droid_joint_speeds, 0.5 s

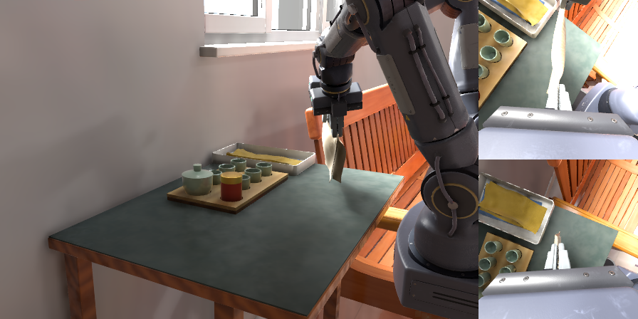R joints -38 16 -24 102 -35 68 91, 441 -230 179, 15 -30 -94, -89 -45 0, 2. L joints -4 23 42 108 -17 47 -8, 359 -62 178, 7 -46 -89, -88 -45 16, 2. Torso joints 383. Base. Camera 31 1024 411, 47 -84 -27, -87 -49 0

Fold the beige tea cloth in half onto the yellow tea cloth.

[0.27, 0.05, 0.01, -0.16, 0.02, -0.25, -0.71, 0.98, -0.50, 0.23, -0.29, -0.21, -0.18, -0.16, 0.80, 1.00, 0.000, 0.000, 0.000, 0.000]
